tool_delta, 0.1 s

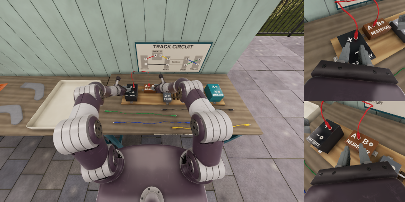R 18 655 622, -53 59 61, 74 -2 67, 29. L -203 649 601, 39 60 69, 83 10 -56, 29. Base. Camera 780, 0 81 59, 100 0 0

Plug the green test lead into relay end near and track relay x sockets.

R491492471505484491500 L489495481496485512500 B500500500
